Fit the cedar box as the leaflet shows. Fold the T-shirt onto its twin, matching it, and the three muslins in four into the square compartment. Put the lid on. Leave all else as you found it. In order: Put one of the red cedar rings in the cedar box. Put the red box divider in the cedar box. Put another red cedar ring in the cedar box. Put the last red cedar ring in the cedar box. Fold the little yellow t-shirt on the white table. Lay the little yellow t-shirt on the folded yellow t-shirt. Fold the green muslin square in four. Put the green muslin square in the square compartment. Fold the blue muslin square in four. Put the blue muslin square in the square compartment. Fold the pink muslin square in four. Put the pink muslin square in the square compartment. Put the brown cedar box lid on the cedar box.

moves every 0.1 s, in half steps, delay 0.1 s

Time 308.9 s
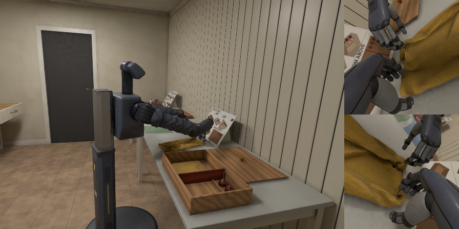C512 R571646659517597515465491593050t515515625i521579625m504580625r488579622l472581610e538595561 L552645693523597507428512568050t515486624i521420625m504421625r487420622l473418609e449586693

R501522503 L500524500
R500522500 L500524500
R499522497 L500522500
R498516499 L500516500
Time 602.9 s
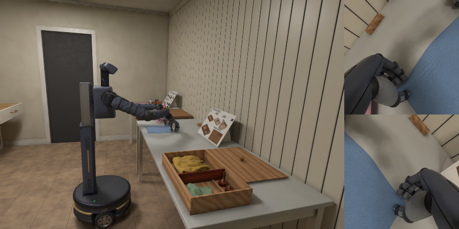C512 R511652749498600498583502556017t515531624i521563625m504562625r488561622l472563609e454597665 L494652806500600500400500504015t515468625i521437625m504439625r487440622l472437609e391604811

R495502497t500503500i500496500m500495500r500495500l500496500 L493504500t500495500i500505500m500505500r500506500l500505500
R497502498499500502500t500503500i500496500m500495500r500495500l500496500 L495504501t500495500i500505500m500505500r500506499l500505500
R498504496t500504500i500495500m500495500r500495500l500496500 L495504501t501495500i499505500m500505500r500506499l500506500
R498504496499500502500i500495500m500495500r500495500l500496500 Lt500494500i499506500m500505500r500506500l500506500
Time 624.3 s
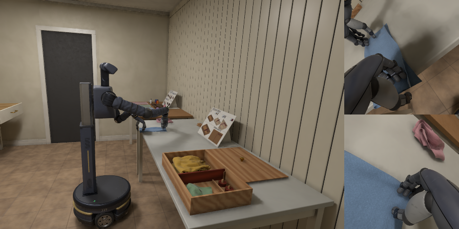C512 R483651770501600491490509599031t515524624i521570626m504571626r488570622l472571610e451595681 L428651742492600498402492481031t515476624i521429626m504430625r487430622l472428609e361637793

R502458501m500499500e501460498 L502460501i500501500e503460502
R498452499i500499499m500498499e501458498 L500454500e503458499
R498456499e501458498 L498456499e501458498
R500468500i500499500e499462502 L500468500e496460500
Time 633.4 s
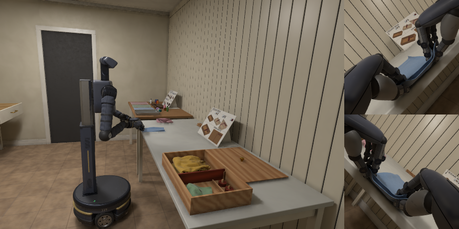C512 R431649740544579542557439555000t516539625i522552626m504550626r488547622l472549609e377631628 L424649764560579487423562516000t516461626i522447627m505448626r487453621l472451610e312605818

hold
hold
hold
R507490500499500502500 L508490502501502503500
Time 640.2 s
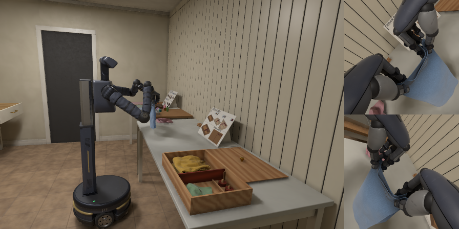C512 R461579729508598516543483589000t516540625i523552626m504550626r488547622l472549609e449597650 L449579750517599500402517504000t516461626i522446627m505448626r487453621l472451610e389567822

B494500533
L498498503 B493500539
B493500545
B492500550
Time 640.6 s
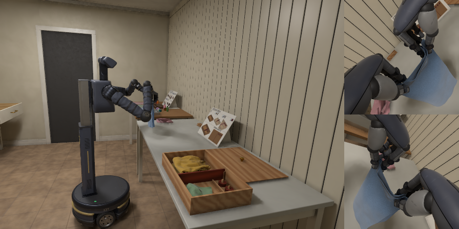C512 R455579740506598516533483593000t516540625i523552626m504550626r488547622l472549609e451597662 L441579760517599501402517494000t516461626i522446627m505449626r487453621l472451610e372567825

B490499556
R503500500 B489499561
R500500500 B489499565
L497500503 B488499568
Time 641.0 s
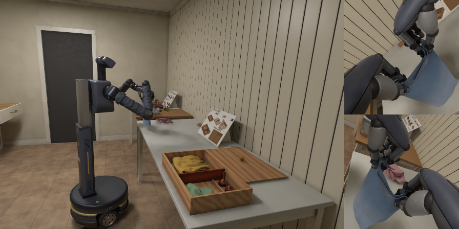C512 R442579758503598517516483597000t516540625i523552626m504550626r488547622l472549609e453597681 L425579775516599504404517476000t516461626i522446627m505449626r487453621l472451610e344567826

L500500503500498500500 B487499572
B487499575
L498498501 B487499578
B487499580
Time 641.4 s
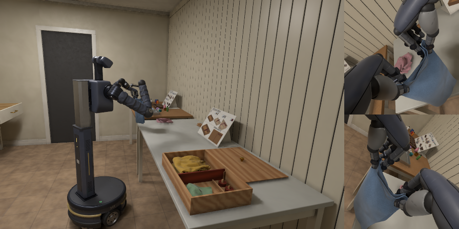C512 R424579774500598517497483598000t516540625i523552626m504550626r488547622l472549609e450597698 L404579787515599507411517457000t516460626i522446627m505449626r487453621l472451610e319567823

B486499581
B486499582
B486499582
B486499582
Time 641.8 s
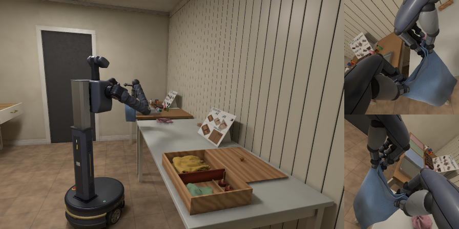C512 R398579790495598517472483594000t516540625i523552626m504551626r488547622l472549609e442597722 L375579797513599511425517437000t516460626i522446627m505449626r487453621l472451610e283567810

B486499581
B486499580
B486499578
B487499576
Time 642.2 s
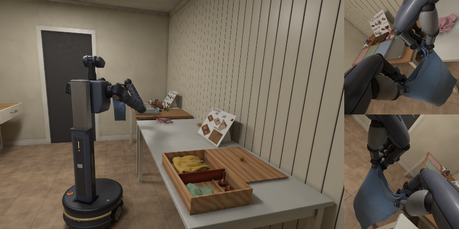C512 R365579798491599515447483583000t516540625i523552626m504551626r488547622l472549609e424597748 L341579799509599514445517418000t516460626i522446627m505449626r487453621l472451610e246567783

B488499573
B488499569
B489499564
B490499560
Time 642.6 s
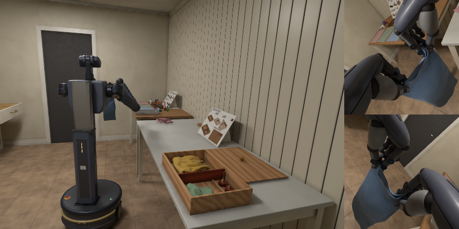C512 R341579798488599513432483571000t516540625i523552626m504551626r488547622l472549609e411597759 L317579794506599516462517409000t516460626i522446627m505449626r487453621l472451610e230567764

B490499556
B491499550
B493499544
R505500504 L502500501 B494499538
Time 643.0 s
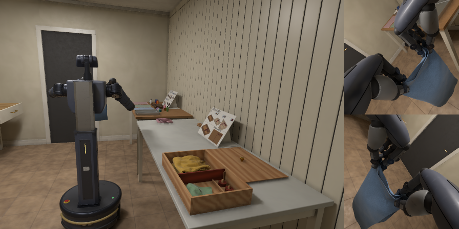C512 R318579794486598510419483556000t516540625i523552626m504551626r488547622l472549609e393597770 L295579785503599517481517403000t516460626i522446627m505449626r487453621l472451610e214567737

B494499533
B495499526
B497499519
B498499512
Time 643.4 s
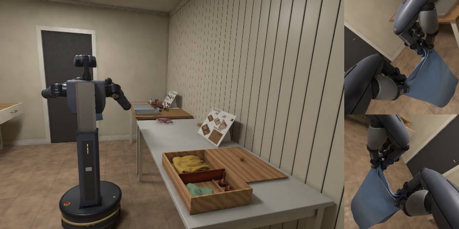C512 R307579790485598509414483549000t516540625i523552626m504551626r488547622l472549609e385597773 L286579780502599517490517402000t516460626i522446627m505449626r487453621l472451610e210567725

R503502506 L502500505 B499499506
B498499502
B494499500
B488499500
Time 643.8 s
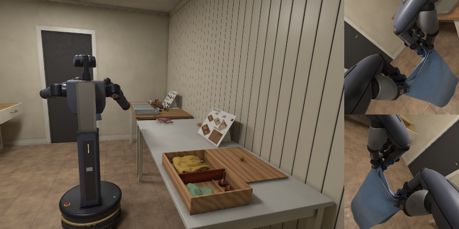C512 R306579790485599509413483547000t516540625i523552626m504551626r488547622l472549609e384597773 L284579779501599517491517402000t516460626i522446627m505449626r487453621l472451610e210567723

B482499498
B476500496
B471500495
L501498498 B466500495
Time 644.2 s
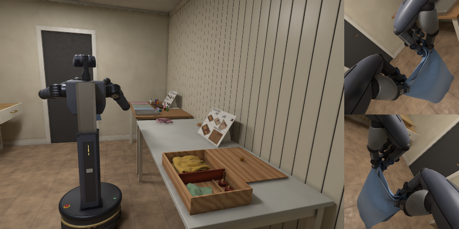C512 R308579781485599509413483547000t516540625i523552626m504551626r488547622l472549609e387597763 L286579770501599517492517402000t516460626i522446627m505449626r487453621l472451610e213567712

B461500496
B456500496
B452500496
B448501496
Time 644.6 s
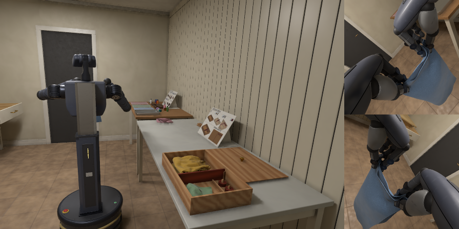C512 R314579764485599508413483547000t516540625i523552626m504551626r488547622l472549609e394597745 L292579753501599517492517402000t516460626i522446627m505449626r487453621l472451610e220567694

B444501495
B440501497
B437501499
B435501499
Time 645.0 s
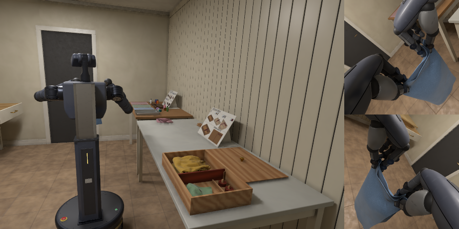C512 R323579740485598509414483547000t516540625i523552626m504551626r488547622l472549609e403597720 L302579729501599517491517402000t516460626i522446627m505449626r487453621l472451610e229567670

R502500501 B433501499
B431501500
B429500501
B428500501
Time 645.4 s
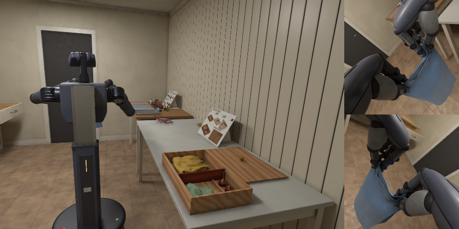C512 R334579711485598509414483548000t516540625i523552626m504551626r488547622l472549609e413597691 L312579701501599517491517402000t516460626i522446627m505449626r487453621l472451610e239567642

B428500500
B428500500
B428500500
B429500500
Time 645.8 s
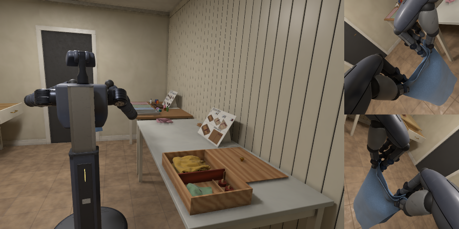C512 R344579681485598509414483547000t516540625i523552626m504551626r488547622l472549609e424597660 L322579670501599517491517402000t516460626i522446627m505449626r487453621l472451610e249567611

B430500499
B432500500
B435500500
B438500500
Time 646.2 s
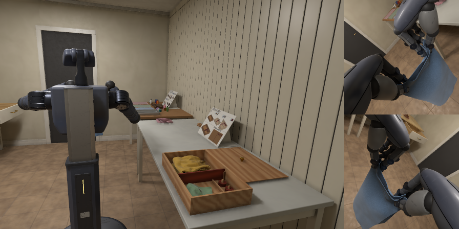C512 R354579651485598509414483547000t516540625i523552626m504551626r488547622l472549609e434597632 L332579640501599517491517402000t516460626i522446627m505449626r487453621l472451610e259567582

B440501499
B443501499
B448500501
B452500503
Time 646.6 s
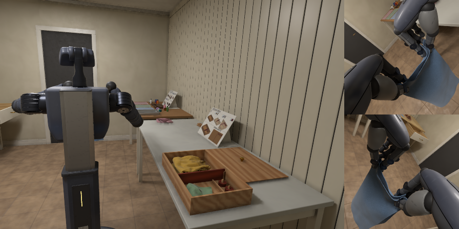C512 R363579627485598509414483548000t516540625i523552626m504551626r488547622l472549609e442597607 L342579616501599517490517402000t516460626i522446627m505449626r487453621l472451610e267567559

B456500501
B461500500
B466500500
B471500499
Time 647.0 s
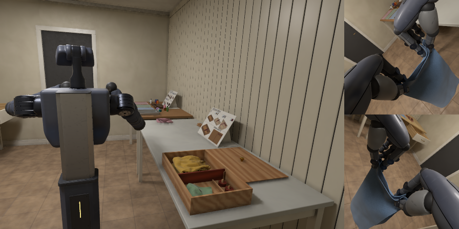C512 R369579609485598509414483548000t516540625i523552626m504551626r488547622l472549609e448597591 L347579598501599517491517402000t516460626i522446627m505449626r487453621l472451610e273567542

B476500499
B482500500
B488500500
B493500500
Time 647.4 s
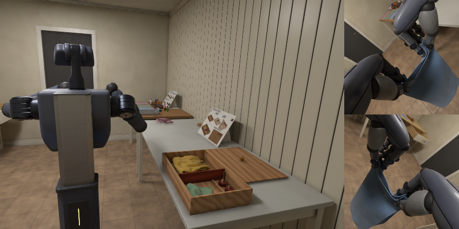C512 R372579599485598509414482548000t516540625i523552626m504551626r488547622l472549609e451597583 L350579589501599517491517402000t516460626i522446627m505449626r487453621l472451610e276567534

B498500499
B500500496
B499500490
B497500482
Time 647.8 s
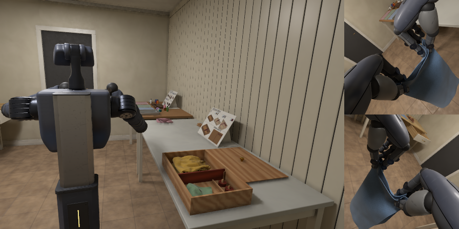C512 R373579599485598509414483548000t516540625i523552626m504551626r488547622l472549609e452597581 L351579588501599517490517402000t516460626i522446627m505449626r487453621l472451610e277567535

B496500476
R506500501 L503498499500502500500 B496500471
B495500465
B494501460
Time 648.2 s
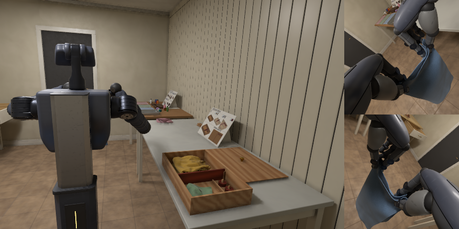C512 R382579598486598510418483554000t516540625i523552626m504551626r488547622l472549609e459597576 L359579589503599517483517403000t516460626i522446627m505449626r487453621l472451610e281567540

B493501455
B493501450
B492501445
B491501441
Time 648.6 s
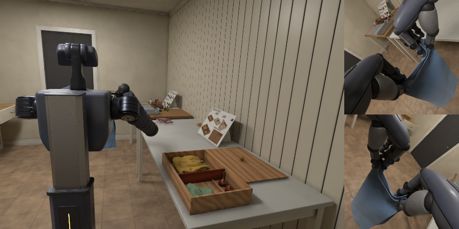C512 R402579596487598512427483566000t516540625i523552626m504551626r488547622l472549609e476597559 L378579590505599516467517407000t516460626i522446627m505449626r487453621l472451610e295567556

L502500500 B490501437
R504500501 B490501433
L500498500 B490501430
B489501427
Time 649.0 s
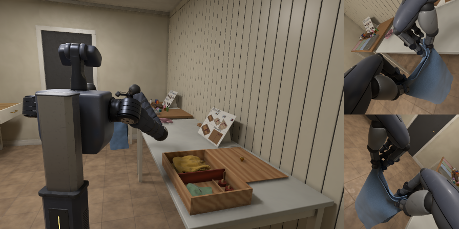C512 R426579587490598514442483580000t516540625i523552626m504550626r488547622l472549609e492597536 L402579587508599514449517415000t516460626i522446627m505449626r487453621l472451610e314567571

B489501424
B488501422
R504500502 B488501420
B488501419
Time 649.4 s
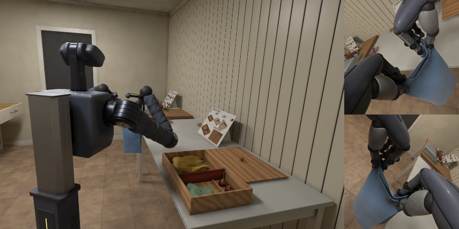C512 R452579571494598516462483591000t516540625i523553626m504550626r488547622l472549609e504597505 L429579577511599512431517430000t516460626i522446627m505449626r487453621l472451610e340567582

B488501417
B488501417
B488501417
B488502417
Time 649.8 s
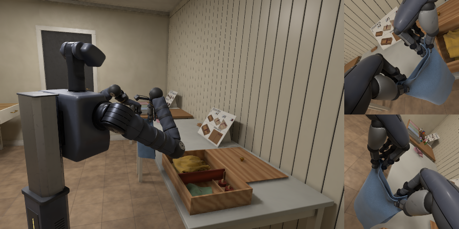C512 R475579548498598517487483598000t516541625i523553626m504550626r488547622l472549609e508597470 L454579559514599509415517450000t516460625i522446627m505449626r487453621l472451610e369567587

B488502417
B488502420
B488501422
B489501424
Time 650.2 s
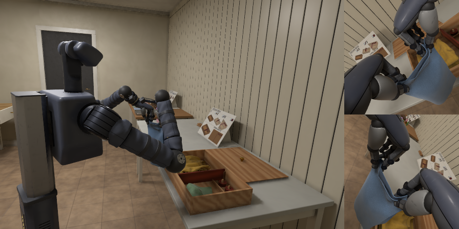C512 R490579523502598517509483598000t517541625i523553626m504550626r488547622l472549609e506597444 L472579539516599505406517470000t516460625i522446627m505449626r487453621l472451610e391567585

B489502425
R503502500 B490502427
B490501432
B491501436
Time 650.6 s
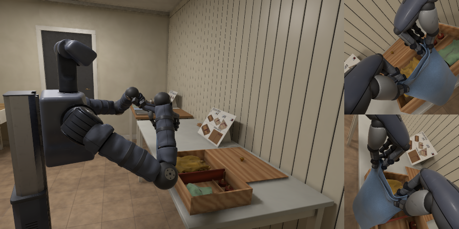C512 R499579494506598516532483593000t517541625i523553626m504550626r488547622l472549609e496597414 L484579514517599501402517493000t516460625i522446627m505449626r487453621l472451610e417567578

B491501439
B492501442
B492501447
B493501452
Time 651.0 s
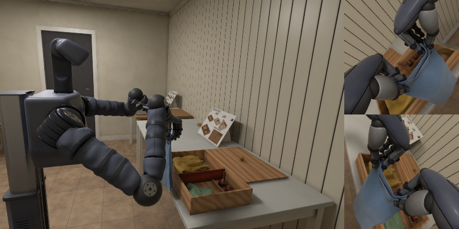C512 R501579470509598515549483585000t517541625i523553626m504550626r488547622l472549609e482597392 L490579492517599498402517512000t516460625i522446627m505449626r487453621l472451610e437567568

B494501458
B495501463
R504502501 L500500504 B496501468
R504502501 B497501474
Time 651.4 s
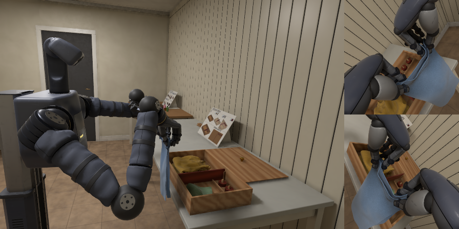C512 R499579451511598513561483577000t517541625i523553626m504550626r488547622l472549609e468597376 L492579475516599496405517526000t516460625i522446627m505449626r487453621l472451610e451567557

B497501479
B498501485
R502500501 B499501491
L501500504
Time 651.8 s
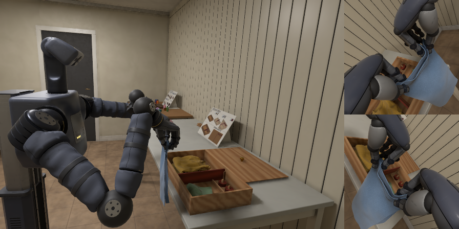C512 R498579445512598513565483574000t517541625i523553626m504550626r488547622l472549609e464597372 L492579468516599495406517531000t516460625i522446627m505449626r487453621l472451610e454567553

hold
hold
hold
R498500499500500500500 B500500500
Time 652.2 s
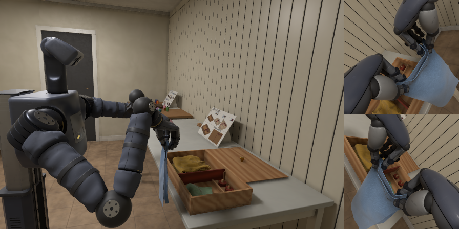C512 R498579445512598513565483574000t517541625i523553626m504550626r488547622l472549609e464597372 L492579468516599495407517532000t516460625i522446627m505449626r487453621l472451610e455567553

L500500500 E502498
E509494
E515489
E514490
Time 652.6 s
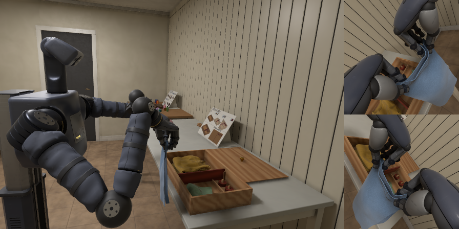C512 R497579445512599512565483574000t517541625i523553626m504550626r488547622l472549609e464597372 L492579468516599495407517532000t516460625i522446627m505449626r487453621l472451610e455567553

hold
hold
hold
hold
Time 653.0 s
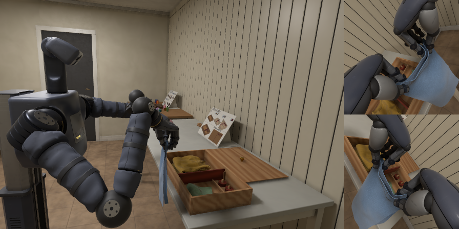C512 R497579445512599512565483574000t517541625i523553626m504550626r488547622l472549609e464597372 L492579468516599495407517532000t516460625i522446627m505449626r487453621l472451610e455567553

hold
hold
hold
R516510508 L511508510
R532520519 L526518524498496499500
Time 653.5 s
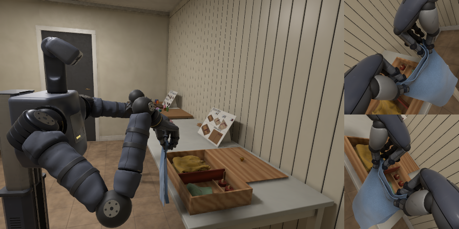C512 R497579445512598513565483574000t517541625i523553626m504550626r488547622l472549609e464597372 L492579468516599495407517532000t516460625i522446627m505449626r487453621l472451610e454568554

R546530532502500501500 L541530535499494497500
R557536538 L550536540499494497500
R559534531503500499500 L552532534497496495500
R556530521506500496500 L550526526
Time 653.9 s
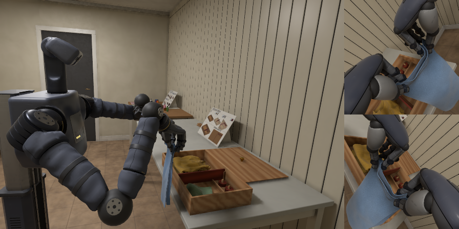C512 R506584451511598513564483575000t517541625i523553626m504550626r488547622l472549609e464599375 L500585474517598495406518529000t516460625i522446627m505449626r487453621l472451610e450571558

R552528514506502496500 L549524519498500493500
R549524510506502496500 L548522514498500493500
R549522510506502496500 L547522516498498493500
R551524511504502495500 L547522516498498493500
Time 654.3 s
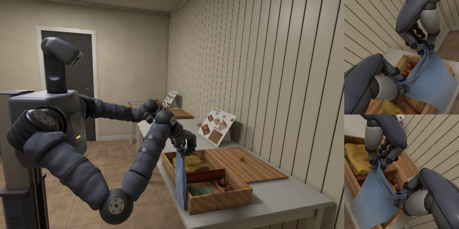C512 R518590456514598517563478574000t517541625i523553626m504550626r488547622l472549609e464600379 L512591479521598494407522528000t516460625i522446627m505449626r487453621l472451610e447575560

R551524511504502493500 L545522515498500493500e495508503
R549522510506502494500 L546522513498500493500e495508503
R547522510506502496500 L546520513498500493500e496510499
R547522510506502496500 L546520513498500493500
